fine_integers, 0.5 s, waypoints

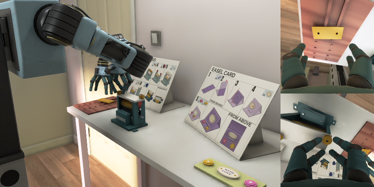R 437 68 148, 11 4 -99, -36 93 0, 27, tips 18 -21 131, 19 22 132, -19 12 129, -19 -13 129. L 466 326 86, -18 -4 -98, 24 -97 0, 109, tips 19 62 131, 19 -63 131, -19 -63 131, -19 63 131. Base. Camera -228 -994 479, 57 78 -27, 80 -60 -3
43742,6824,14827,-5556,29735,308,2678,1807,-2109,13135,1857,2189,13179,-1857,1212,12890,-1857,-1320,12892,46643,32626,8563,30873,3713,-2944,10858,1903,6218,13092,1857,-6260,13103,-1857,-6298,13111,-1857,6283,13114,0,0,0

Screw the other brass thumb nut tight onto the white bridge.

42088,7939,14800,-22068,21185,1369,3193,1810,-2414,13116,1857,2382,13167,-1857,2280,13078,-1857,-2293,13075,46658,32624,8556,30871,3712,-2946,10867,1897,6240,13085,1857,-6251,13110,-1857,-6227,13096,-1857,6237,13076,0,0,0
